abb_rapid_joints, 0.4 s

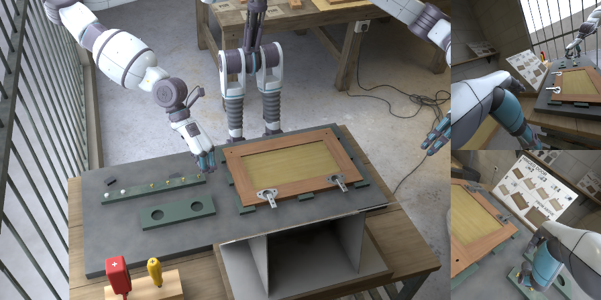R joints 105 82 -118 123 46 -35 47, 565 -364 111, 9 3 -100, 95 28 9, 11, tips 24 35 133, 26 79 135, 8 54 93. L joints 52 53 -33 83 111 -68 -43, 712 318 191, -4 -42 -91, -55 76 -33, 119, tips 21 14 152, 30 -130 154, 6 -130 154. Torso joints 555. Base. Camera 1407 -521 1078, -67 18 -72, 26 96 0
T_ROB_R: MoveAbsJ [104.6,81.7,-117.9,122.8,46.2,-35.2,46.7], vmax, fine, tool0;
T_ROB_R: g_MoveTo 10.9;
T_ROB_R: Set_thumb [24.1,35.4,133.3];
T_ROB_R: Set_index [26.0,78.8,135.4];
T_ROB_R: Set_middle [8.5,54.4,93.3];
T_ROB_L: MoveAbsJ [52.4,53.1,-33.4,83.0,111.0,-67.9,-43.3], vmax, fine, tool0;
T_ROB_L: g_MoveTo 119.0;
T_ROB_L: Set_thumb [21.4,13.5,151.9];
T_ROB_L: Set_index [29.9,-129.6,153.6];
T_ROB_L: Set_middle [5.8,-130.1,154.5];
Set_torso [555.0];
Set_base [0.0,0.0,0.0];

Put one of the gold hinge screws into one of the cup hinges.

T_ROB_R: MoveAbsJ [98.9,82.2,-117.4,123.2,33.1,-36.4,61.2], vmax, fine, tool0;
T_ROB_R: g_MoveTo 9.2;
T_ROB_R: Set_thumb [24.0,36.1,133.2];
T_ROB_R: Set_index [26.2,76.8,134.5];
T_ROB_R: Set_middle [8.5,54.4,92.3];
T_ROB_L: Set_index [30.0,-129.6,153.6];
Set_base [0.0,-0.2,0.0];
